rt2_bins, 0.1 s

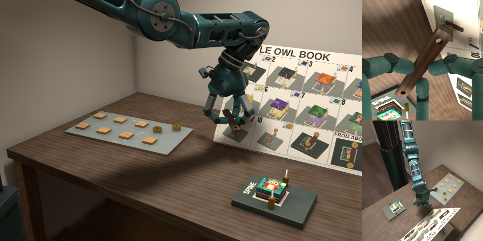R 450 -411 950, 13 -19 -97, 24 -95 22, 21, tips 0 -22 136, 15 9 135, -15 9 135. Base. Camera -461 -374 1330, 92 10 -39, 12 -99 2

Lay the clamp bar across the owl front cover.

0 125 122 129 123 128 142 243 128 128 128 129 128 128 128 128 128 128 128 128
